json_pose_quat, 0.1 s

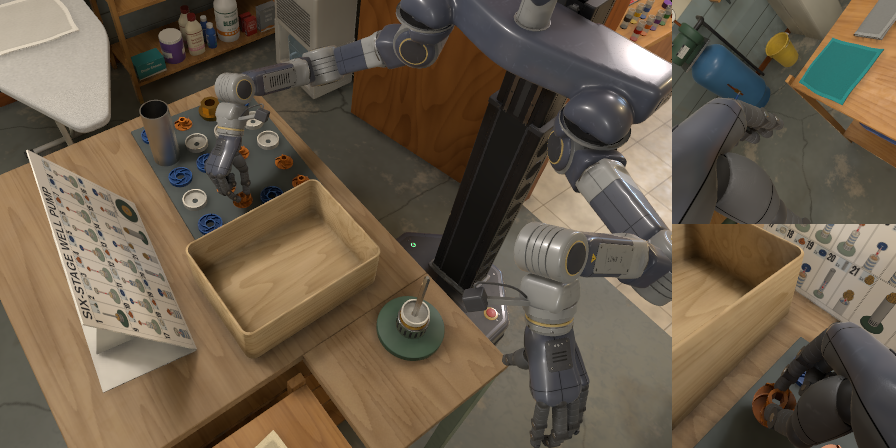R 541 -292 78, -8 42 -90, 98 18 -1, 4, tips 15 32 124, 16 59 125, 6 44 72, -10 40 63, -21 39 57. L 556 437 331, -1 0 -100, -50 -87 0, 96, tips 15 12 123, 21 -106 124, 4 -106 125, -13 -107 122, -28 -104 102. Base. Camera 965 438 1126, -42 -41 -81, -74 67 5
{"right": {"position": [0.541, -0.292, 0.078], "rotation": [0.170, -0.626, -0.749, -0.138], "gripper": 0.004, "thumb": [0.015, 0.032, 0.124], "index": [0.016, 0.059, 0.125], "middle": [0.006, 0.044, 0.072], "ring": [-0.010, 0.040, 0.063], "little": [-0.021, 0.039, 0.057]}, "left": {"position": [0.556, 0.437, 0.331], "rotation": [0.001, 0.966, -0.257, -0.003], "gripper": 0.096, "thumb": [0.015, 0.012, 0.123], "index": [0.021, -0.106, 0.124], "middle": [0.004, -0.106, 0.125], "ring": [-0.013, -0.107, 0.122], "little": [-0.028, -0.104, 0.102]}, "base": [0.000, 0.000, 0.000]}

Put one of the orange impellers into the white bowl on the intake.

{"right": {"position": [0.536, -0.272, 0.131], "rotation": [0.171, -0.619, -0.754, -0.137], "gripper": 0.000, "thumb": [0.016, 0.043, 0.121], "index": [0.017, 0.050, 0.121], "middle": [0.006, 0.044, 0.069], "ring": [-0.010, 0.040, 0.061], "little": [-0.020, 0.039, 0.054]}}
